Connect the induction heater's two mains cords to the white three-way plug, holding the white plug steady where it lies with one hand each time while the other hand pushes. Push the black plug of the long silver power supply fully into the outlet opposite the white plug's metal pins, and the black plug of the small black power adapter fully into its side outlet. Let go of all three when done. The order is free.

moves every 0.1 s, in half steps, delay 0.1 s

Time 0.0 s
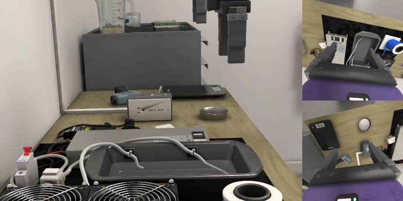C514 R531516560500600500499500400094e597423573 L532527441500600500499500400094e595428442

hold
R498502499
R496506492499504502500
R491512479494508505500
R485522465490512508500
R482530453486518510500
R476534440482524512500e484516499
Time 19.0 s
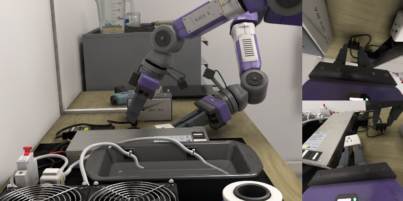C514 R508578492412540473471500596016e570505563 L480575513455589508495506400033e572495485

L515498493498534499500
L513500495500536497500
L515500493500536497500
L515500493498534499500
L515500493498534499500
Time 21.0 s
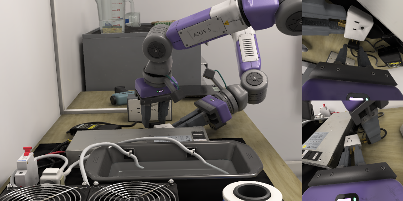C514 R508578492412540473471500596016e570505563 L495577506491592537407506464033e569503462

hold
hold
hold
L502498497507500497500
L505498493512500496500
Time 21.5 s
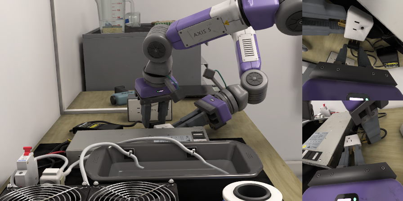C514 R508578492412540473471500596016e570505563 L495577506491592537407506464033e569503462

L503500492
L503500492
L505498493
L504500491
L504500488
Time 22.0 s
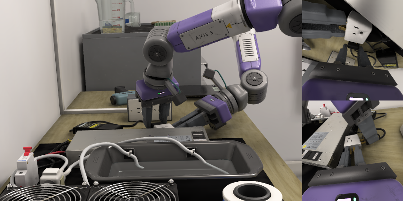C514 R508578492412540473471500596016e570505563 L496577504493590542407509464033e569504459

L505500489
L504500491
hold
hold
hold
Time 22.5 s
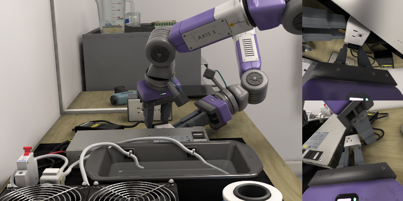C514 R508578491412540472470500595016e570505563 L497577502492590543407509464033e570503456

hold
R497502500501500498500 L502502494497500498500
R495502504500502497500 L503502492
R493502507500504497500 L505502489495500497500
R491502509501504498500 L506504487
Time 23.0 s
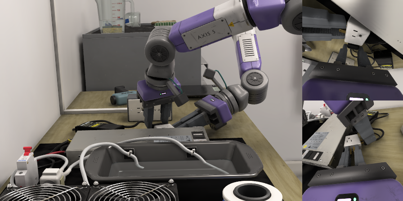C514 R508578491412540473471501596016e570505562 L497577502492590542407509464033e570503457

hold
L505502489
hold
R493502507
hold
hold
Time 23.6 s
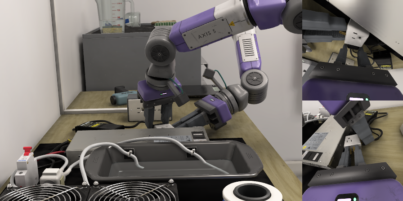C514 R508578491412540474472501596016e570505562 L497577501493591541407509464033e570502456

R494502505 L503502495
R497502505 L502502497498500499500
R499502502501500498500 L501500498
R500502500 L501500498500500500510
R500502500501498498500 L501500498500500500509
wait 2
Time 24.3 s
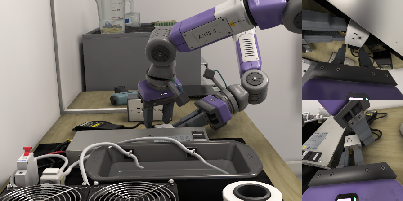C514 R508578492412540474472500596016e569505562 L497577501492591541407509464043e570502456

L499500502498500499500
L499506502488500499500
L499510502478500499500
L499512502474498499500
L498512499472498498500
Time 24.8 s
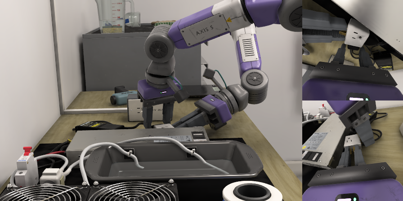C514 R508578492412540474472500596016e569505562 L497578502493595531407505463042e570501460

L498510499473500496500
L497510500475500497500
L498510499477498498500
L500506500481498499500
L500504500488500499500
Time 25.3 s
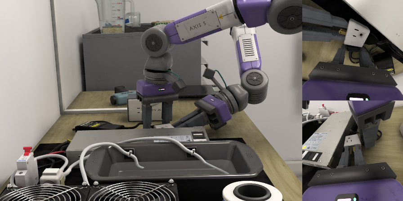C514 R508578492412540474472500596016e569505562 L497581502495600508408499461042e569504473

hold
L500500500500500500500
L500500500502500501460
L500500500500500500460
L500500500500500500460
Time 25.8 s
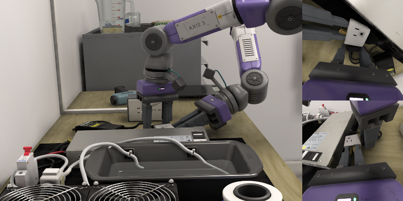C514 R508578492412540474472500596016e570505562 L497581502495600505408497461042e569504475

hold
L498500499500500500466
hold
hold
hold
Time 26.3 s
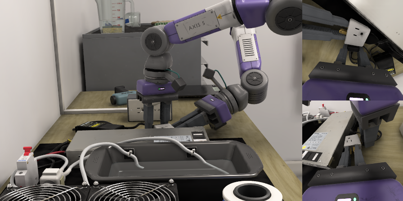C514 R508578492412540474472500596016e569505562 L497581502495600505408497461032e569505476

hold
hold
R494502505501506498500 L505502489502502501500
R489502512501512498500e499498487 L509502480504506501500
R486502517501512498500e500496490 L511502474
R482502522501512498500 L511504471497500498500
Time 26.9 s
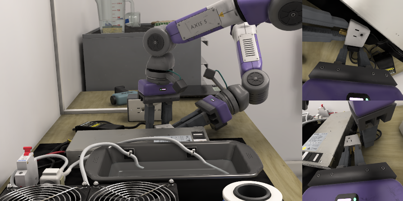C514 R508578491412540476474501597016e569505561 L497580501493599509407497464032e569502473

R480502528503514500500 L511506471491498496500
R477502530504514501500 L511506466
R478502528504514501500
hold
hold
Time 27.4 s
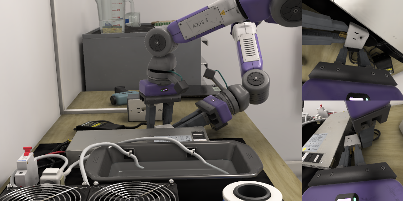C514 R508578491412541477476502597016e569505560 L498580500493599508407496465032e569500471

R474502533 L511504471500500497500
R473502535504516501500 L512504469504500498500e503492461
R472502537503518500500 L512506469501500498500
R471502538 L510506468
R470502540502516501500 L510506468
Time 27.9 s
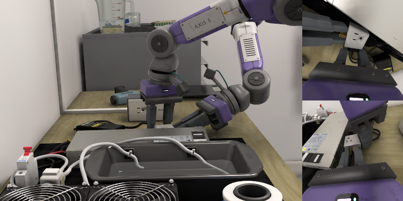C514 R508578491411541478477501597016e569505559 L498580500491599513406496465032e570499466

R471502538
hold
hold
R479502529502512501500 L510506475
R485502521502508501500 L507504483495500497500
R492502511504504501500 L504502491498500499500
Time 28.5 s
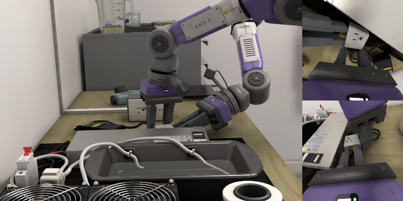C514 R508578491411541478477502597016e569505560 L498580500491599513406496465032e570498466

R497502500504500501500 L502500497500500500510
R498502499 L501500498
hold
R498502499501498498500
hold
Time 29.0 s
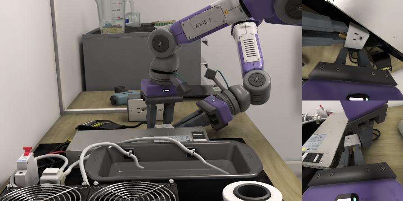C514 R508578491411540479477500597016e569505559 L498580500490599514406495465032e570498466

hold
L500496500
L502470497
R500502500500498500517 L505438493
L507414490
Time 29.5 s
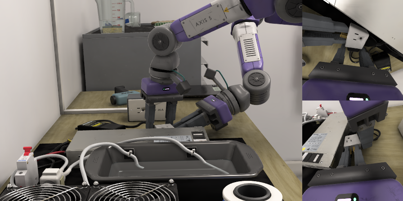C514 R508578491411541478477500597016e569505559 L498577499490599513406496465042e570496465

L508406489
R501502498501500498500 L507412490
R503500500 L506430492
R520488507 L503462495
R541476512500500500532 L501488498501500498523
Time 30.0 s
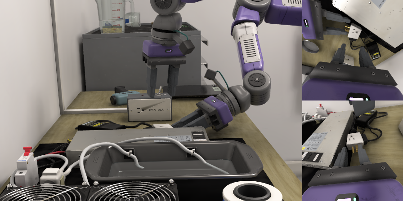C514 R509578491411541478476500597033e569505559 L500554497490599513406495466042e575484463

R554460513
R558448514500500500540 L500502500500500500540
R550448513500500500532 L500502500499500502540
R538458509 L500500500500500500530
R519476504
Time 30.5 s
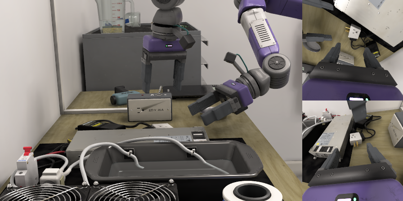C514 R522567494411541478476500597091e572495564 L500553496490599513406496466078e575483463

hold
hold
R500500500
hold
hold
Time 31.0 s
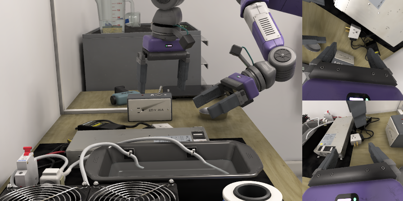C514 R525564495411541478476500597094e573492565 L500553496491599514406496466094e575483463

hold
hold
hold
hold
hold
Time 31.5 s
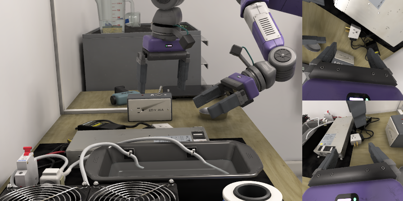C514 R525564495411541478476500597094e573492565 L500553496491599514406496466094e575483463

done
